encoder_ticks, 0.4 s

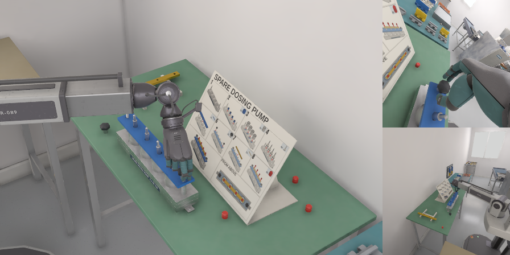R joints 24 90 159 -36 -84 82, 618 -374 141, 0 1 -100, -25 -97 -1, 43, tips 16 19 121, 23 76 123, 7 77 123, -8 29 73, -18 31 65. Torso joints 695. Base. Camera 86 -1389 1220, 38 68 -63, 87 -49 -1
2325,3070,159,1635,1090,2983,43,16,19,121,23,76,123,7,77,123,-8,29,73,-18,31,65,695,0,0,2048

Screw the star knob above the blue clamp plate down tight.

2395,3069,92,1847,1403,2395,42,16,18,121,23,75,123,7,76,123,-8,31,77,-18,32,69,695,0,0,2048
